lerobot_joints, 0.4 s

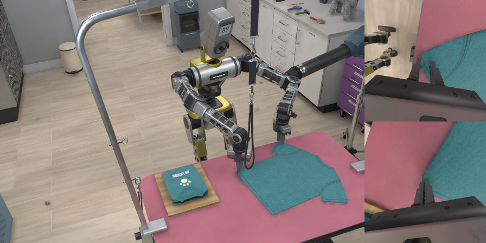R joints 97 11 -125 48 -61 71 -107, 594 -139 930, 0 1 -100, 69 73 1, 2. L joints 72 34 -74 85 75 -94 -47, 503 170 930, 0 0 -100, 100 -9 0, 23. Torso joints 443. Base. Camera 1785 -842 2189, -78 27 -57, 38 92 -8
{"right_j1.pos": 97.0, "right_j2.pos": 10.8, "right_j3.pos": -124.7, "right_j4.pos": 47.5, "right_j5.pos": -60.9, "right_j6.pos": 70.8, "right_j7.pos": -106.9, "right_grip.pos": 1, "left_j1.pos": 71.9, "left_j2.pos": 34.0, "left_j3.pos": -73.9, "left_j4.pos": 84.8, "left_j5.pos": 74.7, "left_j6.pos": -94.0, "left_j7.pos": -47.2, "left_grip.pos": 21, "t1.pos": 443.4, "forward.pos": 0.0, "left.pos": 0.0, "turn_left.pos": 0.0}

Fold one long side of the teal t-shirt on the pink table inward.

{"right_j1.pos": 97.0, "right_j2.pos": 10.8, "right_j3.pos": -124.7, "right_j4.pos": 47.6, "right_j5.pos": -60.9, "right_j6.pos": 70.8, "right_j7.pos": -106.8, "right_grip.pos": 0, "left_j1.pos": 71.7, "left_j2.pos": 34.3, "left_j3.pos": -73.9, "left_j4.pos": 85.4, "left_j5.pos": 74.6, "left_j6.pos": -93.9, "left_j7.pos": -47.0, "left_grip.pos": 42, "t1.pos": 443.4, "forward.pos": -0.2, "left.pos": 0.0, "turn_left.pos": 0.0}
